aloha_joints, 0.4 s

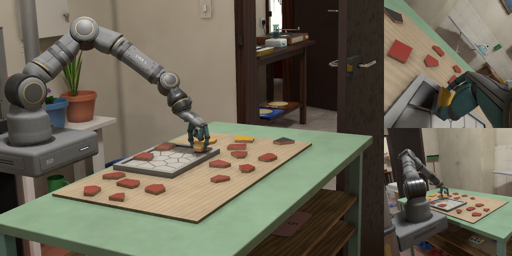R joints -72 47 -40 94 -8 25 65, 502 280 53, 2 -1 -100, 98 -20 2, 25, tips 13 14 104, 13 66 105, 5 38 52. Torso joints 526. Base. Camera 1463 -1305 552, -51 83 -23, 85 52 -4
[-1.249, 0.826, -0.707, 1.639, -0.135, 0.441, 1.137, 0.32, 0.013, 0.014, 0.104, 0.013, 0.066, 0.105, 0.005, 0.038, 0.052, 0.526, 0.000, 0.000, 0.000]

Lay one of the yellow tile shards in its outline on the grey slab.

[-1.270, 0.854, -0.717, 1.639, -0.133, 0.439, 1.166, 0.12, 0.013, 0.026, 0.102, 0.014, 0.053, 0.104, 0.005, 0.038, 0.052, 0.526, 0.000, 0.000, 0.000]
